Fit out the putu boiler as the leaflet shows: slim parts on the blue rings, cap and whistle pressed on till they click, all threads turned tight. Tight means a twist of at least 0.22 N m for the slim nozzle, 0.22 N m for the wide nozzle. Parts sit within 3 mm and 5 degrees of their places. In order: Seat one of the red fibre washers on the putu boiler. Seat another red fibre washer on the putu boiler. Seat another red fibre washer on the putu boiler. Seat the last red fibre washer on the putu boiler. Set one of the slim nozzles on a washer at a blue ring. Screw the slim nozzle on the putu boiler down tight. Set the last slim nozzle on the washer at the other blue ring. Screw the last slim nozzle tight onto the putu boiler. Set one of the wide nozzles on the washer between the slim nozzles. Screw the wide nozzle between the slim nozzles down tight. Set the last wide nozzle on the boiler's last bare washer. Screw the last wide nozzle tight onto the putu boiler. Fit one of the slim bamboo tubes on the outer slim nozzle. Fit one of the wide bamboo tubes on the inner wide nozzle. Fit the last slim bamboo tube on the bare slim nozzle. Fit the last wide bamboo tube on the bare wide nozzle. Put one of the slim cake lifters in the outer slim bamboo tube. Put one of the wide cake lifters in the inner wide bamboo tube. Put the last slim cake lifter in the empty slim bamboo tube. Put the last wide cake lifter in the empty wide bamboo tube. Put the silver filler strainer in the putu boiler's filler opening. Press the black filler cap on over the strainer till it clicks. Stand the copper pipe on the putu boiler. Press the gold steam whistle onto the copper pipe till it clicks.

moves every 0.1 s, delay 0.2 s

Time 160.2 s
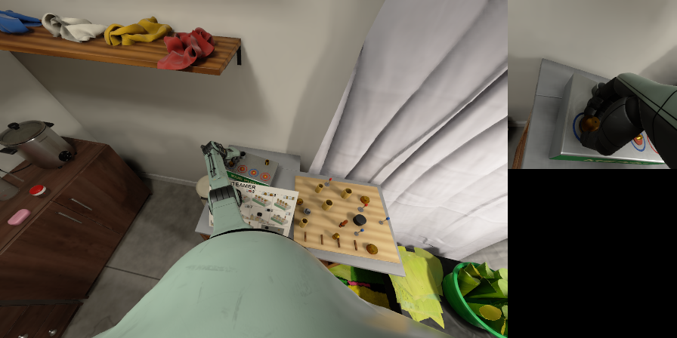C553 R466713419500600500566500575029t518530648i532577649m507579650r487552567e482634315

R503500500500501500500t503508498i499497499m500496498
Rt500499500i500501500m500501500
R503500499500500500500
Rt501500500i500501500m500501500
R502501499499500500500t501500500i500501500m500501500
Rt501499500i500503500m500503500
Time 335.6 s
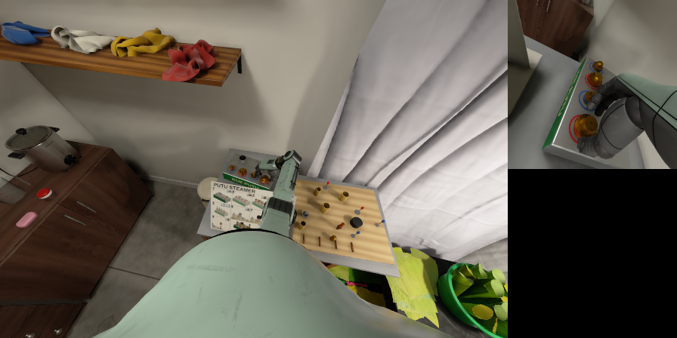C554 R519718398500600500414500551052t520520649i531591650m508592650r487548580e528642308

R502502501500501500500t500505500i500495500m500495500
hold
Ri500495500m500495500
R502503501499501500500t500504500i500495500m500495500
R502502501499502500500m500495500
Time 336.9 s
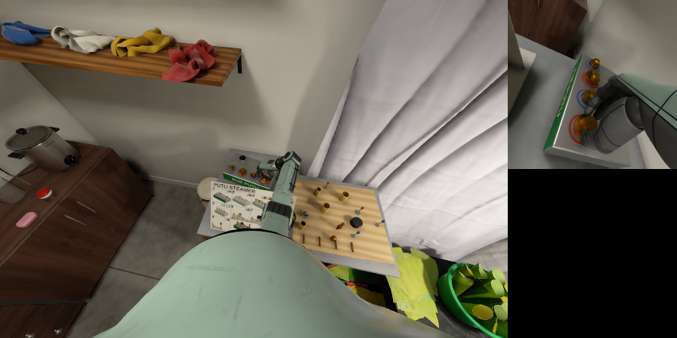C554 R519718398500600500420500560031t520532649i532579650m508583650r487548580e526646303

R501502501500530500500t501513496i498491497m500492497r500500496
R501502501501530500500t501514496m500492497
R501502501501529500500i499491498r500500497
R501502501500528500500r500500497
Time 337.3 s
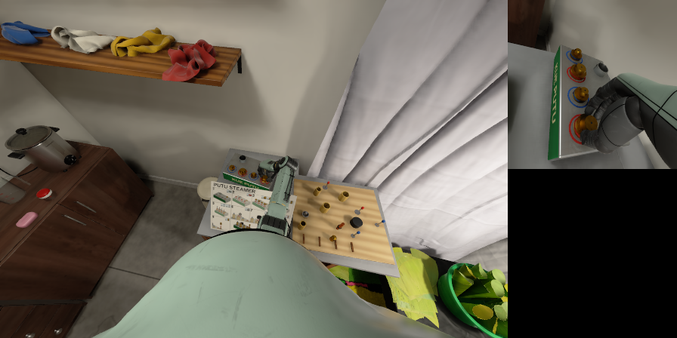C554 R519718398500600500450500586029t520533648i531580650m508583650r487549577e520654291

R501502501500527500500r500500497
R501502501500527499500r500500497
R501502501500527499500i498492498r500501497
R501502501500526500500
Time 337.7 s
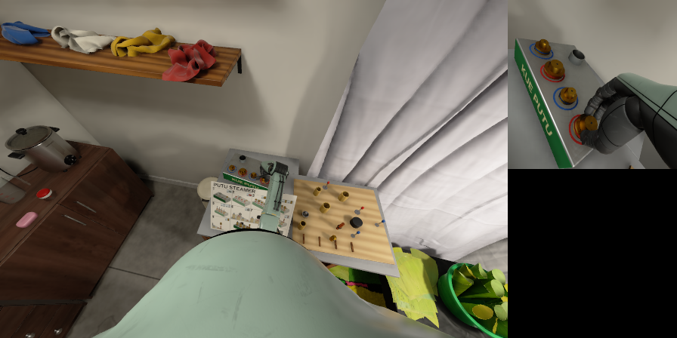C553 R519719398499600500491499600029t519533648i532579650m508583650r487549573e515659284

R501502501499525500500r500501497
R501502501499526500500
R501502501500527500500
R501502501499527500500t502514497r500501498
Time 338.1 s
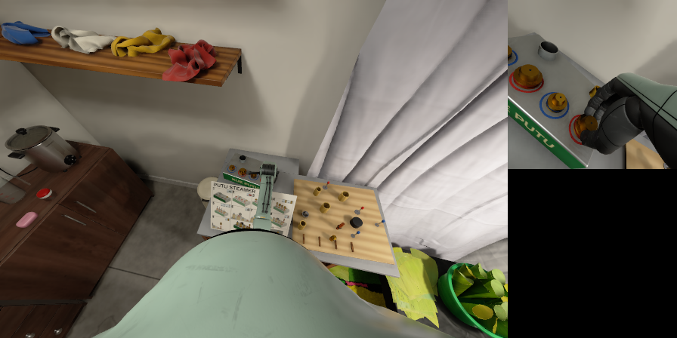C553 R519719398500600500531500595029t519533648i531579650m508583650r487550570e511659283

R500502501499528500500
R500502501499530500500
R501502501499531500500
R501502501499533500500
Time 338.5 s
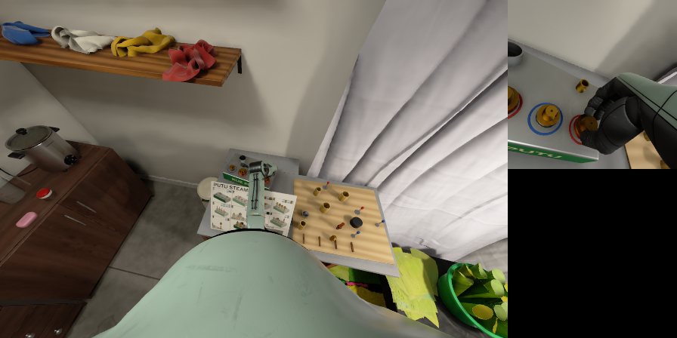C553 R519719398500600501568499573029t519533648i531579650m508583650r487551568e507657288

R500502501499536500500
R500502501499534500500
R500502501499530501500
R500502501499528501500
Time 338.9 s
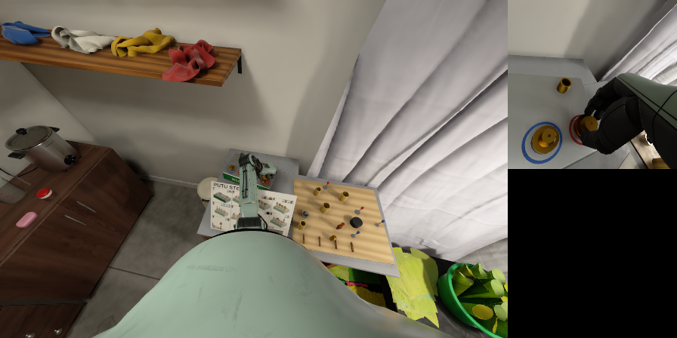C553 R519719398501600502596499529029t518533648i531579650m508583650r487551567e503649302

R500502501498518501500
R500502501498506501500
hold
hold
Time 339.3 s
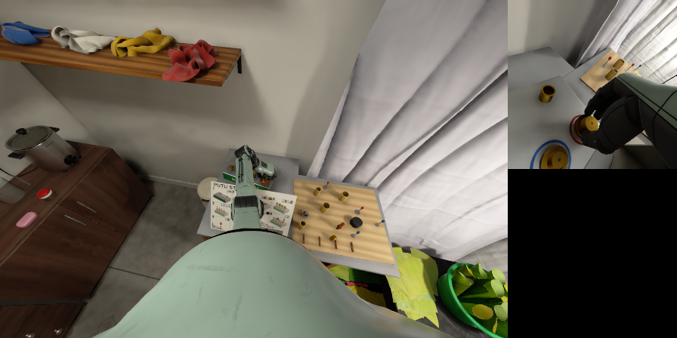C554 R519719398501600501600499497029t517533648i531579650m508583650r487551567e501641312

Rt503512497i499493498r500501501
R501502500499499501500t502505499i499498499m500496499r500499505
R501502500500498501500t502497500i500504500m500501500r500499508
R501502500500497501500t502494501i500507500m500503500r500500508
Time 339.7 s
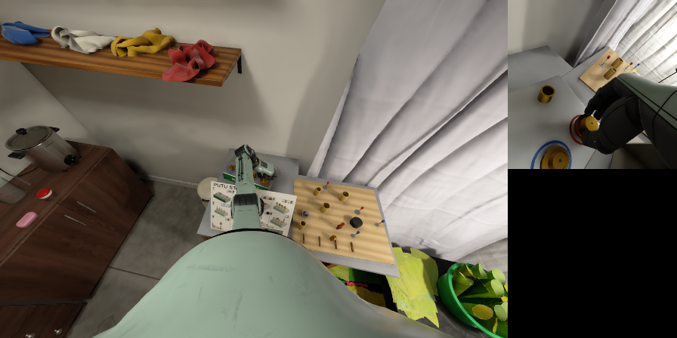C553 R519719398501600500600499497029t518533648i531579650m508583650r487551568e501641312

R501502500499493501500t502493501i500508500m500503500r500499507
R501502500499487501500i500504500r500498505
R501502500500478500500t500498500r500498503
R501502499500470500500
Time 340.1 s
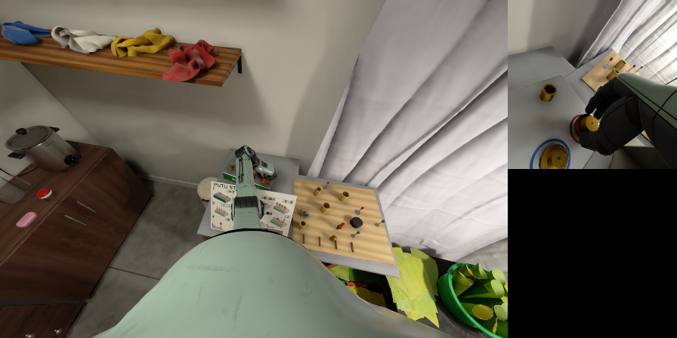C554 R519719398500600500600500506040t520527649i531586650m508586650r487550578e502645307

R501501499500467501500
R501501499501466501500
R501502500501466500500
R501503500500468500500
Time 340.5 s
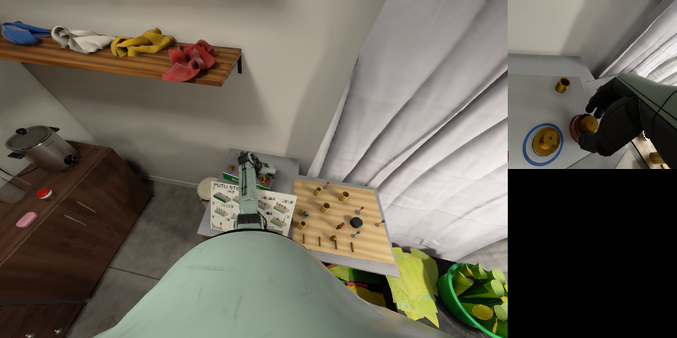C553 R519718398500600500587500549041t520526649i531586650m508586650r487548579e505655293

R501502500500470501500
R501502500501472501500
R502502500501472501500
R502502500500473501500
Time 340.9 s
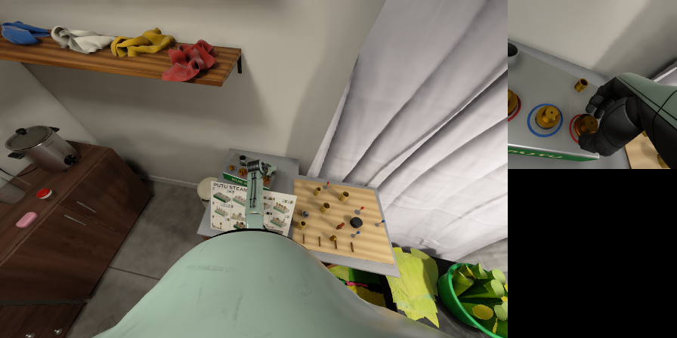C554 R519719398500600499558500581041t520526649i531586650m508586650r487548579e508658285

R502501501500474500500
R501502501500474500500
R501502501500473501500
R502502500500473501500
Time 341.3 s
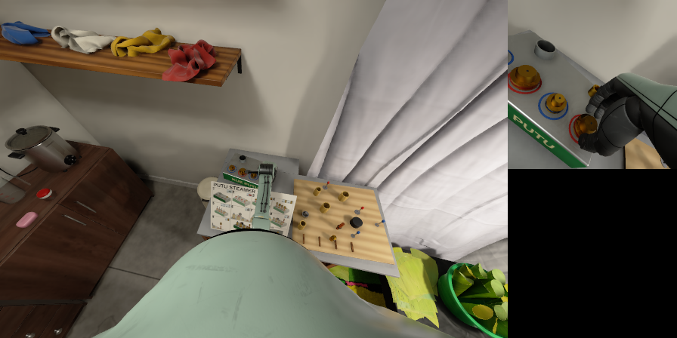C554 R519719398501600500515500599041t520526649i531586650m508586650r487548579e513659283

R502502500500474501500
R502502500499473501500
R502502501499472501500
R501502501499471501500
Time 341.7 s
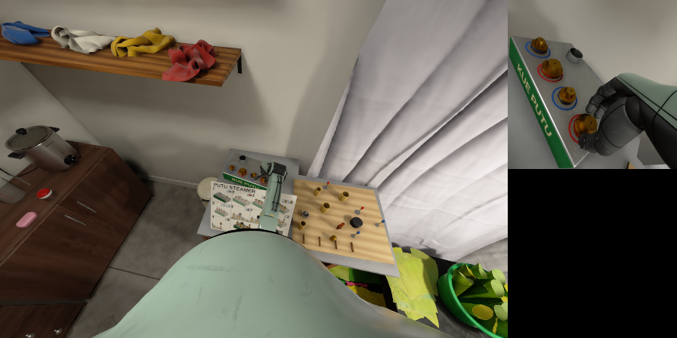C553 R519719398501600501474500597041t520526649i531586650m508586650r487548579e518657287

R501502501499470501500
R502502501499469501500
R502502501499468501500
R501502502499472501500
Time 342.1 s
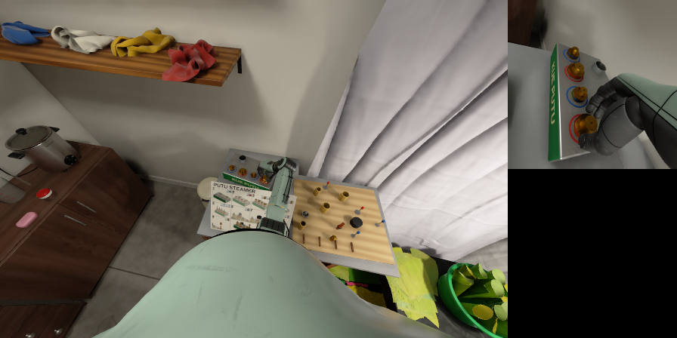C554 R519719398501600501434500575041t520526649i531586650m508586650r487548579e524649299

R502502502499485501500
hold
R501501500
hold
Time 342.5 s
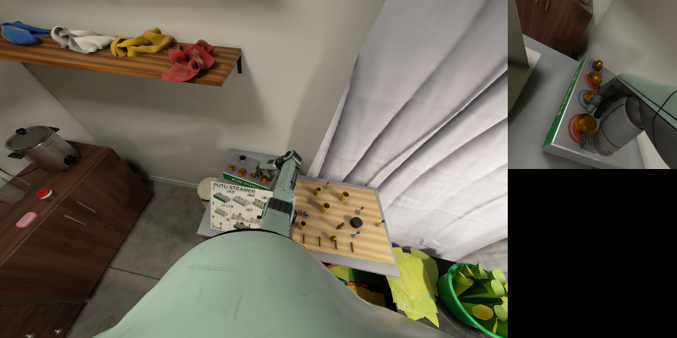C554 R519719398500600500414499551041t520526649i531586650m508586650r487548579e528642307

hold
R502503502t500504500i500497500m500497500
R502503502500501500500t500506500i500495500m500495500
R502502502500502500500i500495500m500495500
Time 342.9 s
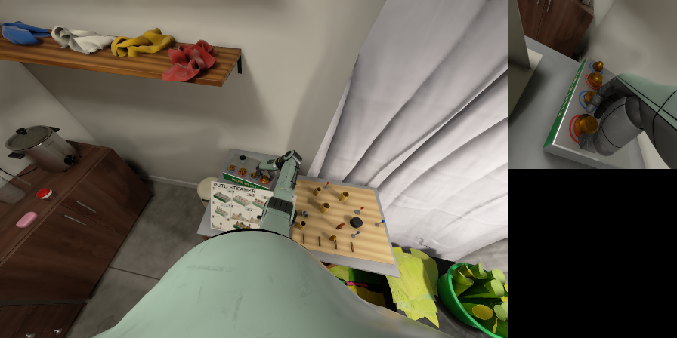C553 R519718397499600500414500551041t520526649i531586650m508586650r487548579e528642308

Rt500505500i500495500m500495500
R501502501500502500500t500505500i500495500m500500499
R501503501500503500500t499500500i500495500m500500499
R502503501500505500500i500497500
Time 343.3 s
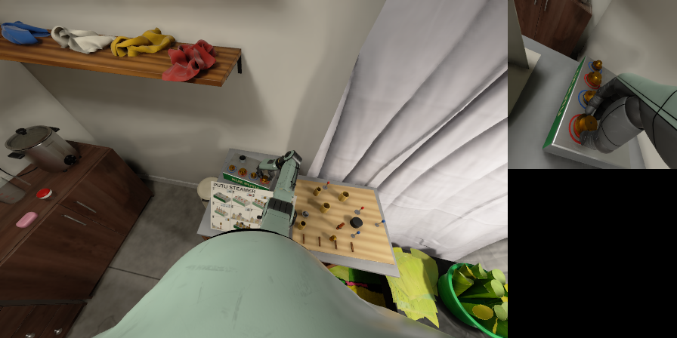C554 R520718398500600500415500552032t520531649i531581650m508583650r487548579e528642307

R501502501500509500500t501507498i499498499m500495499
R501503501500518500500t502513497i499495498m500493499r500500497
R502503501500527500500t501514497i499494498m500492498r500500496
R502503501500530500500t501512497m500493498
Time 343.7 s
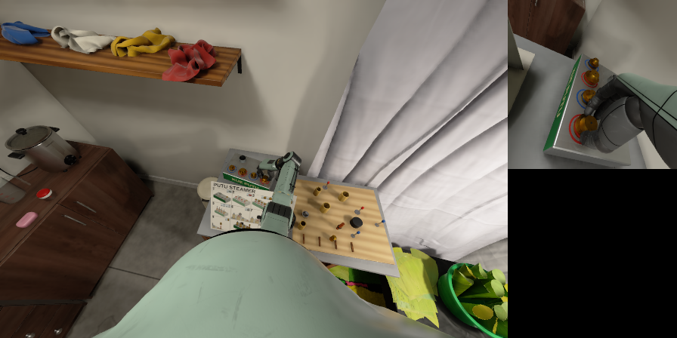C554 R519718398500600500422500563029t519532649i531578650m508583650r487548579e525648301

R501503501500530500500t501514497m500492498r500500496
R501503501500530500500t501516496i498493498m499491497
R501503501500529499500r500500497
R501503501500527499500r500501497
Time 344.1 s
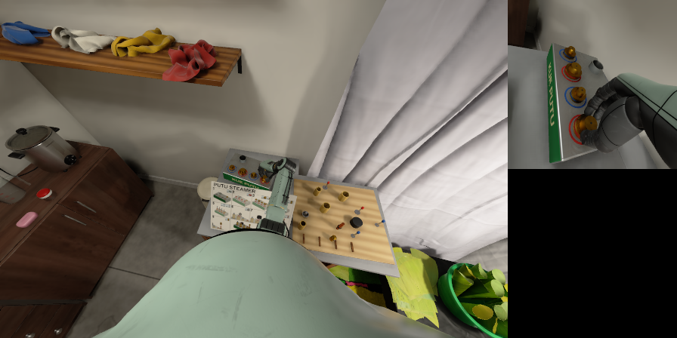C553 R519718398499600500458499591029t519533649i531578650m508583650r487548574e519656289

R501503501500527500500r500501497
R501503501499527500500
R501502501499526500500t502516496r500501497
R501503501499526500500
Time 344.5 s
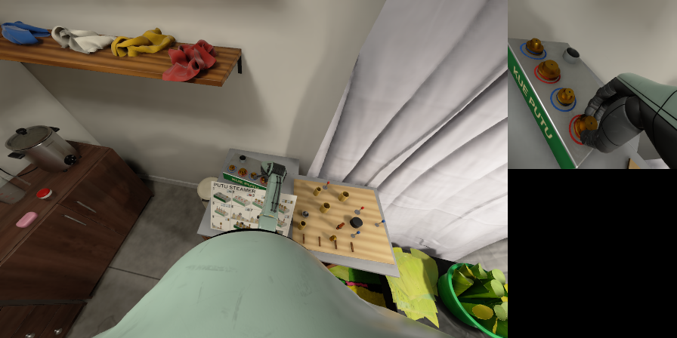C553 R519719398499600501495499600028t519533649i531578650m507582650r487549571e515659284

R501503501499526500500
R501503501500527500500r500502499
R501503501499527500500
R501503501499528500500
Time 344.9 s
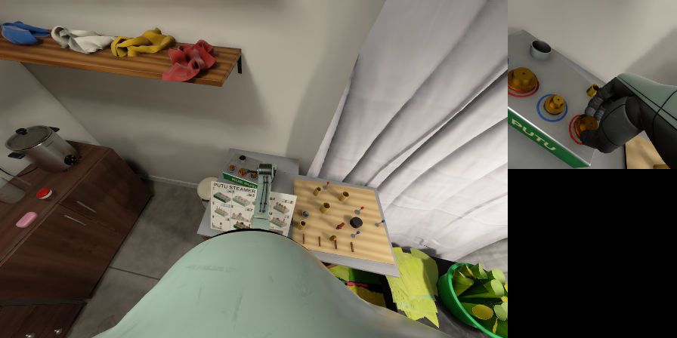C553 R519719398499600501535500594028t519533649i530578650m507582650r487550568e511659283

R501503501499530500500
R501503501499532500500
R501503501499533500500
R501503501499534501500
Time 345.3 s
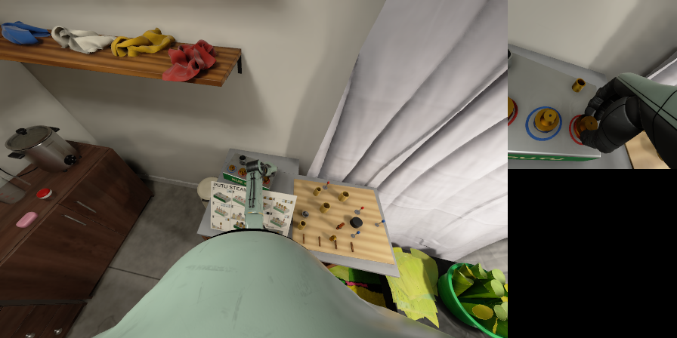C553 R519719398500600501576499565028t519533649i530578650m507582650r487552568e506656290

R500503501498533501500
R500503501498530501500
R500503502499528501500
R500503501499520501500
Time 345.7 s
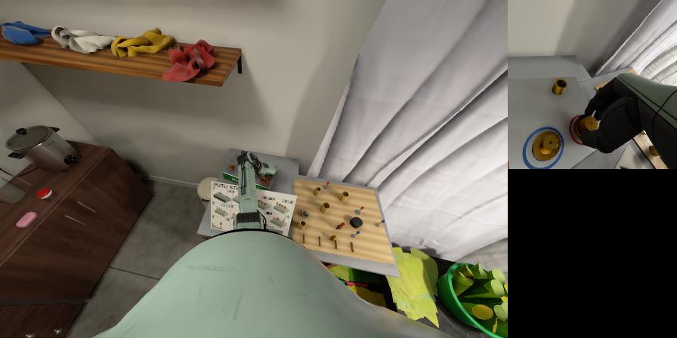C553 R519719398500600501597499525028t519533649i530578650m507582650r487552568e503649301

hold
hold
Rt503514496m500492498
R501503500499499501500t501506499i500497499m500496499
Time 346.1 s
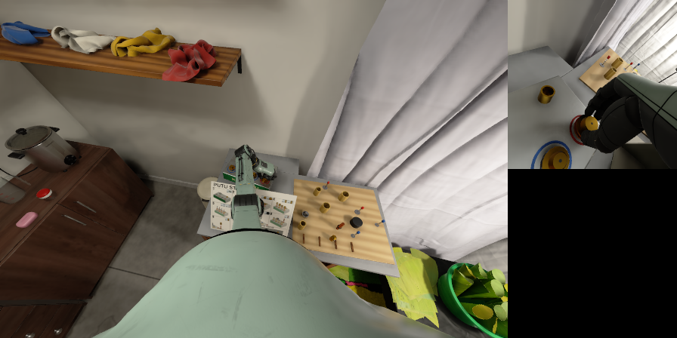C553 R519719398501600501600499497028t518533649i530578650m507583650r487552568e501641312

R501503501499498501500t499500500i500500499m500501500
R501503501500497501500t500499500i500501500
R501502500500493501500
R501502499500487501500t500499500i500502501m500501500
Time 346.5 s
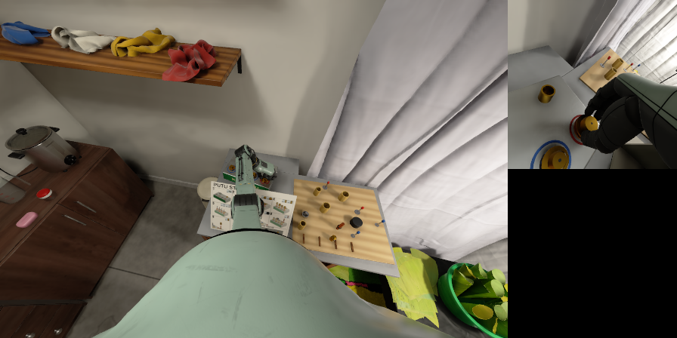C553 R519719398501600500600499498029t518532649i531578650m507583650r487552568e501641312

R501502500500478501500t500498500i500502500m500502500
R501502500500470500500t500494500i500506500m500505500r500499502
R501502499500466500500t501493500i500506500r500498506
R501502499500466500500t501496500m501502500r500497508
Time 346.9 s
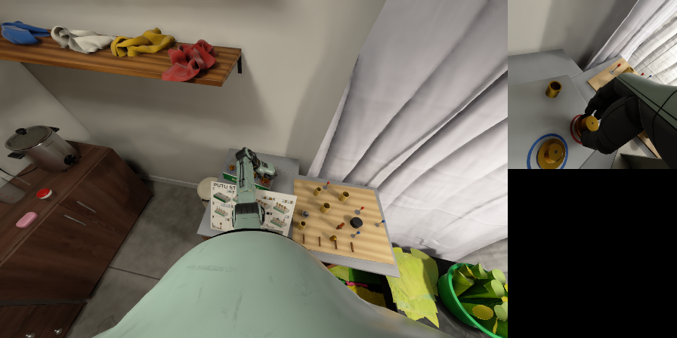C554 R519719398500600500598500519033t518531649i531580650m507585650r487552568e502647304

R501501500501467500500t501499500m501499500r500498508
R501501500501468501500t501501500m501498500r500499506
R502502500500470501500m500498500
R502502501500472501500r500500502
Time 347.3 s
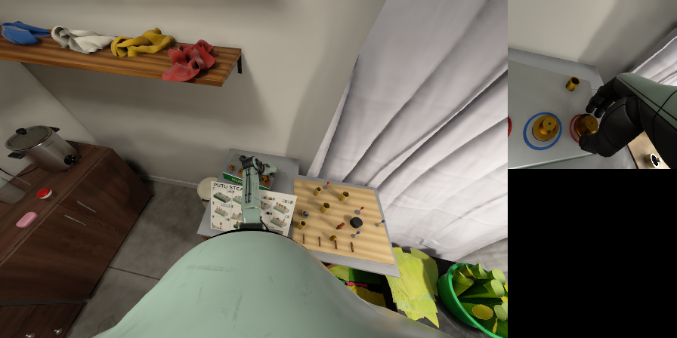C554 R519719398501600500572500570043t519525649i531586650m508588650r487549576e507657287

R501502501501472501500
R501502500501473500500r500500501
R502501500500473500500
R502501501500473501500
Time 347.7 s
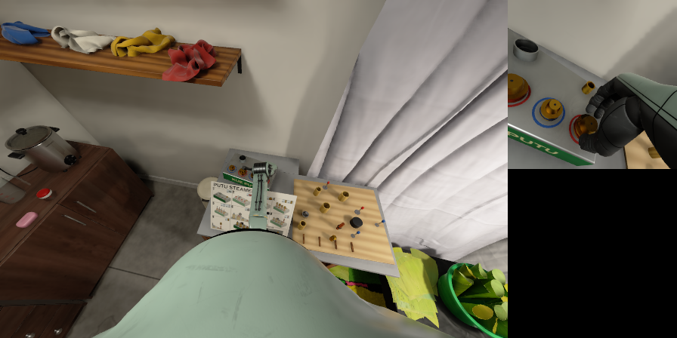C554 R519719398500600500535500594041t519526649i531586650m508586650r487549579e511659282

R502502501500474501500
R501502501500474501500
R501502501499474501500
R502502500499473501500
